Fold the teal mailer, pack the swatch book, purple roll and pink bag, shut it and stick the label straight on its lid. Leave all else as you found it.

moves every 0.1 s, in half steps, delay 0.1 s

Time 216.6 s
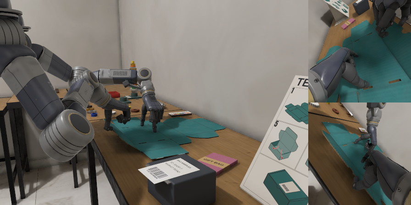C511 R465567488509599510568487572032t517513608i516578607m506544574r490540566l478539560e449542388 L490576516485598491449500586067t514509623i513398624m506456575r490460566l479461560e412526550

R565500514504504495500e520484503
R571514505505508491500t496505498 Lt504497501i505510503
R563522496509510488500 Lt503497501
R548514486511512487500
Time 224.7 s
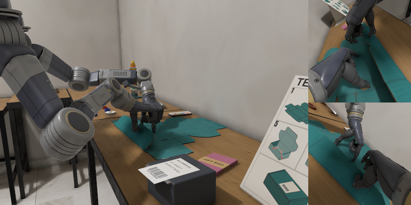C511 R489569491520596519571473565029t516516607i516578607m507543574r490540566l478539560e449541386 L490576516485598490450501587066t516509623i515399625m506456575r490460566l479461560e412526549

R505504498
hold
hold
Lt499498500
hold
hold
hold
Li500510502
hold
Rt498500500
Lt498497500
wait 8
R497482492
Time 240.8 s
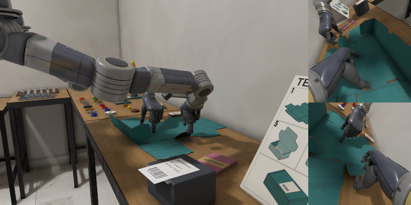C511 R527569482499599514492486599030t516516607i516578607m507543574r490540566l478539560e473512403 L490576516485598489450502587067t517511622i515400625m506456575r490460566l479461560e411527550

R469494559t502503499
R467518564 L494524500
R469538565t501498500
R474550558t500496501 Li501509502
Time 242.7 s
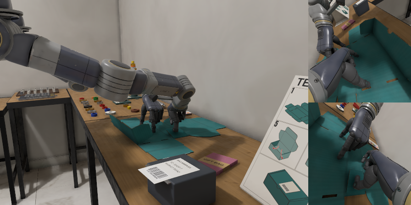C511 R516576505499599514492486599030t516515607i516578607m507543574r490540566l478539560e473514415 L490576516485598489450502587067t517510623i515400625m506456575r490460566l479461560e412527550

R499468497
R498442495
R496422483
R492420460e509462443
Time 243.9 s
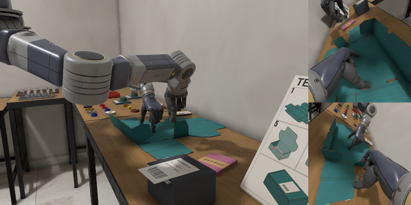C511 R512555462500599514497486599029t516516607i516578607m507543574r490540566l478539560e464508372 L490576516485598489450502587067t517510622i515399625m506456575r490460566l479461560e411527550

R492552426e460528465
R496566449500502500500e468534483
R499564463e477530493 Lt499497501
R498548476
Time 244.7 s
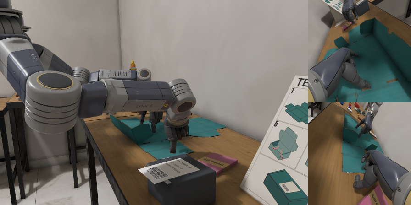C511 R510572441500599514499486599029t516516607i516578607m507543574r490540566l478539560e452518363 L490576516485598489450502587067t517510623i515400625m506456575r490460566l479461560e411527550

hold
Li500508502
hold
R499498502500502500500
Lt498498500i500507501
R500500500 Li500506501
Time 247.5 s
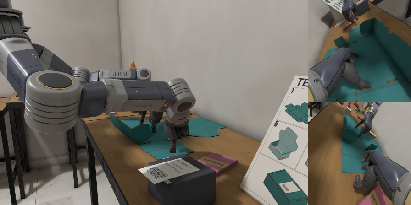C511 R510571441500599514500486599029t516516607i516578607m507543574r490540566l478539560e452518363 L490576516485598489450502586067t517510622i515399625m506456575r490460566l479461560e411527550

R500540506 Lt497497500
R497528507
R493518512
R494508517 Lt497496501
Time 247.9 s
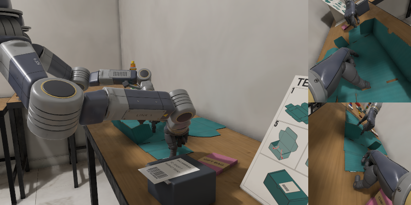C511 R510579443500599514499486599029t516516607i516578607m507543574r490540566l478539560e452522365 L490576516485598489450502586067t517511622i515399625m506456575r490460566l479461560e411527550

R492504521e507496503
R490502522 Li500509502
R492490514t501500500
R495482509
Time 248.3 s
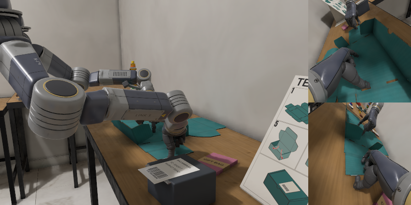C511 R509579445501599514500486599030t514515607i516578607m507543574r490540566l478539560e453521366 L490576515485598489450502586068t516511622i515400625m506456575r490460566l479461560e411527550

R501486498t503502499
R505496487
R505510487t503502498
R503520493t501500499
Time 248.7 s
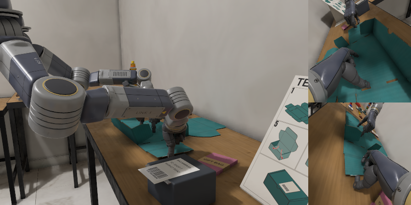C511 R509577445500599514499486599030t516516607i516578607m507543574r490540566l478539560e453521365 L490576516485598489450502586067t516510623i515400625m506456575r490460566l479461560e411527550

R498514506t499500500
R494504515
R493504519t499499500
R493502519 Li501509502
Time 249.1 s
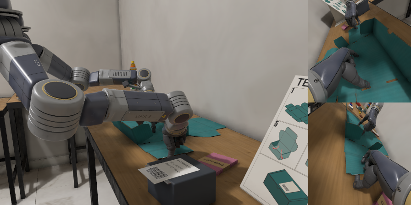C511 R509580445500599514500486599029t516517607i516578607m507543574r490540566l478539560e452522366 L490576516485598490450501586067t516510623i515399625m506456575r490460566l479461560e411527550

R492490516e506490500
R493476512
R491460518
R487454527t502503499 Lt496496500
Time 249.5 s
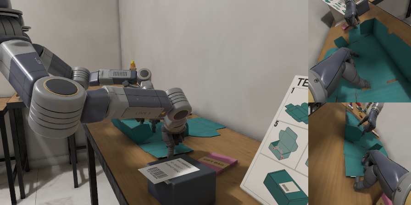C511 R508577446500599514500486599032t514514608i516578607m507543574r490540566l478539560e453520365 L490576516485598489450502586067t516510623i516400625m506456575r490460566l479461560e411527550

R483456539
R482460549t503504499
R485464556e525480514
R489466562t503505498e529478520
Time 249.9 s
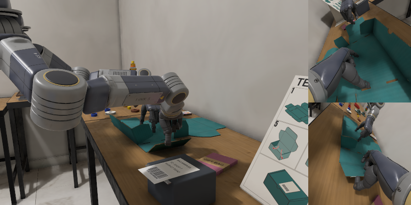C511 R506567451501599513500487599032t515513608i516578607m507543574r490540566l478539560e455516365 L490576515485598489450502586067t516511622i515400625m506456575r490460566l479461560e411527550

R488464560e527478519
R485452550
R477450549
R474456552t499500500
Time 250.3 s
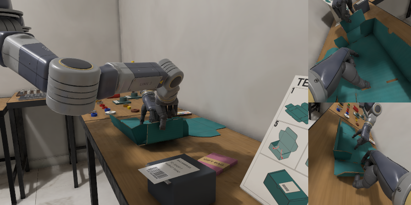C511 R503559463500599514499486599028t518518606i516578607m507543574r490540566l478539560e461511369 L490576516485598489450502586067t516510622i516399625m506456575r490460566l479461560e411527550

R472466556
R474472557t499499500e524476526
R479482550e522478526
R482490542
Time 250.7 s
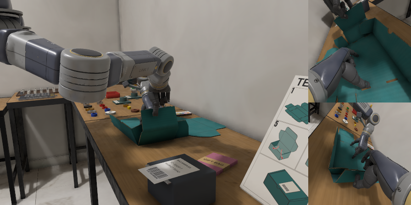C511 R498551475500599514499486599028t516518606i516578607m507543574r490540566l478539560e466506373 L490576516485598489450502586067t516510622i516399625m506456575r490460566l479461560e411527550

R481496538t500499500
R485492533
R495472513t500499500
R503450493t500499500e504472495
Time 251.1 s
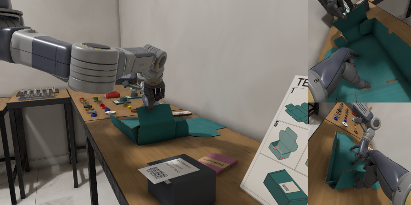C511 R494548483500599514499486599029t516517607i516578607m507543574r490540566l478539560e469504378 L490576516485598489450502586067t516510622i516399625m506456575r490460566l479461560e411527550

R505444487e503466493 Li500510502
R503450493
R501470498
Lt496496500
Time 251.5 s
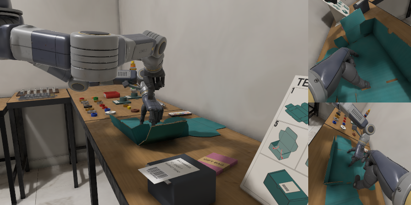C511 R494537482500599514499486599029t516516607i516578607m507543574r490540566l478539560e470497377 L490576516485598489450502586067t516510622i515399625m506456575r490460566l479461560e411527550

hold
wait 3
R503502499 Lt496496501
hold
hold
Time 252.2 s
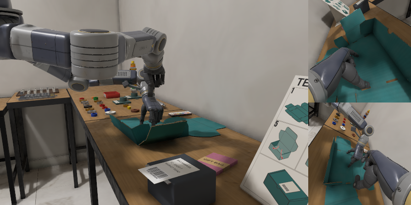C511 R494536482500599514499486599029t516516607i516578607m507543574r490540566l478539560e470497377 L490576516485598489450502586067t516510622i515399625m506456575r490460566l479461560e411527550

Li500509502
hold
hold
hold
hold
hold
hold
Li501509502
hold
Lt496497500
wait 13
Ri500500501
Rt501497506i500504508m499500507
Rt502490513i502514515m498506525
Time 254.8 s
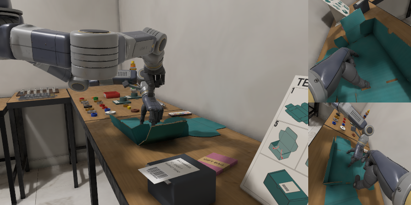C511 R494536482500599514499486599029t516516607i516578608m507543574r490540566l478539560e470497377 L490576516485598489450502586067t516510623i515399625m506456575r490460566l479461560e411527550

Rt499480515i506524514m499531544
Rt497477510i506520508m497555541
Rt499484503i505508502m500550523
Rt500492500i503501501m503532505
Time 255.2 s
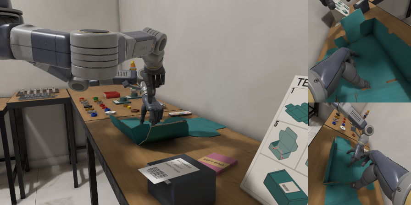C511 R494536482500599514499486599086t515493624i522604624m503584625r490540566l478539560e470497377 L490576516485598489450502586067t516510623i515399625m506456575r490460566l479461560e411527550

Rt500497499i502502500m503514499
hold
hold
hold
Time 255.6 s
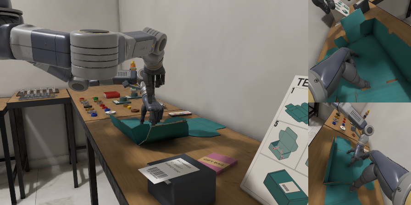C511 R494536482500599514499486599096t515488623i524605625m506606625r490540566l478539560e470497377 L490576516485598489450502586067t516510623i515399625m506456575r490460566l479461560e411527550

hold
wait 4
R490512526491500501500 L494492500t497491503i500513503
R480528552485500501500 L490458505t499493502i500515496e504480517
R477550555483500500500 L485424518t502496501i500510495e499470530
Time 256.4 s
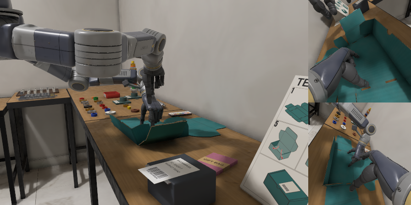C511 R493539485500600510499490600096t515488623i524605625m507606625r490540566l478539560e471496379 L489575516483598491450499587058t513506624i515408627m506456575r490460566l479461560e411526550

R477566543487500499500 L473406531502498501500t502502500i500504490e486472536
R485576522494500498500 L452414537501486496500t501501500i501507487e452494548
R493582506 L431434540504470491500t500488501i500507501m500500498r500500499l500499498e416522552
R496588500 L419458533503458486500t500498500i500495501m499500500r500500501l500499500
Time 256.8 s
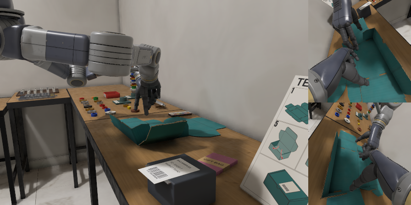C511 R490553492500600502499498600096t515488623i524605625m507605625r490540566l478539560e475497390 L482557523486599491443499582050t515504625i516422614m506456574r490460566l479461560e406523559

R498584499e494542511 L413482538504448484500t500495499i500500493r500500501
R498576499e494536511 L410492534502446484500t500495493i500499492m500500501
R498562499500500500500 L411498531502446484500t500492491i500502492
R499544497 L422524526504450484500t500488484i500501497
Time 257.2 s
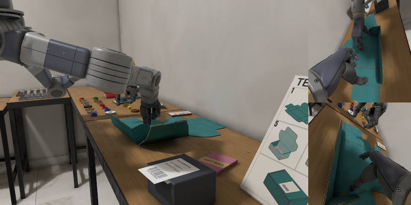C511 R490571493500600502499498600096t515488623i524605625m507606625r490540566l478539560e473506391 L464553531502600491416506555041t515494622i516420610m506456574r490460566l478461560e378536563

R499528497 L436550521504456489500t501486493i501506497m500500499r500500499l501500499
R499520497 L456556513503468493500t501486500i502512496m500500497r500500497l500500497
R501518498 L473550509502480494500t500501498i500499500m500500501r500499500l500501500e451542415
R501520498 L488532504501490496500t500504494m500500501r500500501e475522452
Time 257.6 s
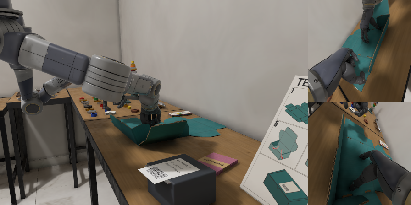C511 R490576493500600503499497600096t515487622i524605625m507606625r490540566l478539560e472511392 L452562535513599495405513528020t516479614i517430605m506456573r490460565l479460558e356552544

Rm499501501
hold
R500518496t500502501
Rt500503501
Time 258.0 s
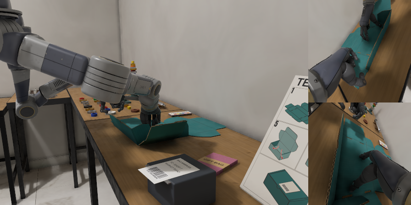C511 R490576493500600504499496600096t515486622i524605625m507605625r490540566l478539560e472512392 L451565535514599496404514525029t516484607i516422607m506456574r490460566l478462560e353554538

Rm498502502
Rt500504501 L500502500
Rt500503500m498503501
Rt499500500m497503501
Rt499497499
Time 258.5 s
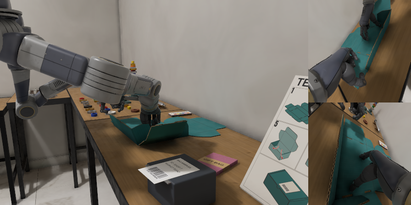C511 R490576493501600505499495600096t515487622i524605625m507605625r490540566l478539560e472512392 L451565535514599496404514525029t516484607i516422607m506456574r490460566l478462560e353554538

Rt499496499
hold
Rm498505500 L502514501
L504536501
Rt500499499 L507550494
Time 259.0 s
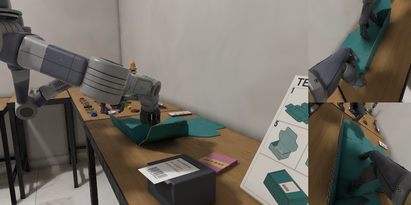C511 R490576493500600505499495600096t515485621i524605625m506604626r490540566l478539560e471512392 L451566535514599496404514525029t516484607i516422607m506456574r490460566l478462560e353555537

Rm498505500 L511548483
L520532471500502500500
L531510465499504497500
R500518496t499498500m499501501 L540494473496510494500
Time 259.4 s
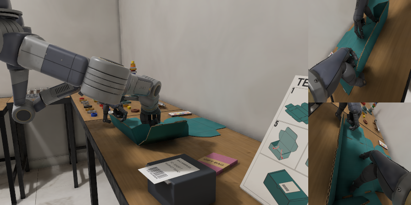C511 R490576493500600505499495600096t515485621i524605625m505609625r490540566l478539560e472512392 L455576531514599496405514526029t516484607i516422607m506456574r490460566l478462560e353557530

L548484491492518493500
Rm500499501 L553480496486528491500
Rt499500499m500498501 L552480486481534488500
Rm501497501 L547482471478536490500
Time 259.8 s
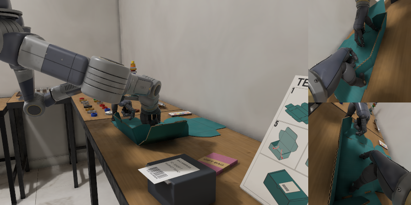C511 R490576493501600504500496600096t515484621i524605625m505610625r490540566l478539560e472512392 L466573528518597485411522540030t516484607i516422607m506456574r490460566l478462560e360553542

L539486459478538490500
Rm501496501 L526490450483540489500
L509496442488542487500
Rm501495502 L496502443494540487500
